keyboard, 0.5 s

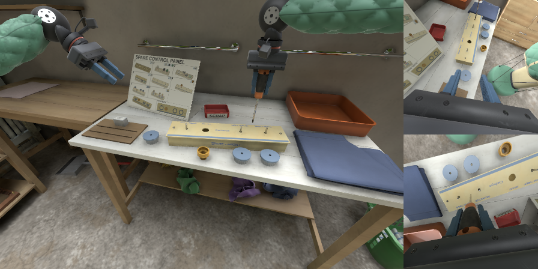R 201 206 548, 0 100 0, -98 0 21, 33. L -290 167 562, 71 71 -5, -7 0 -100, 44. Base. Camera 439, 0 59 81, 100 0 0

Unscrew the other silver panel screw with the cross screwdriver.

R> d77 s7 e55 x33
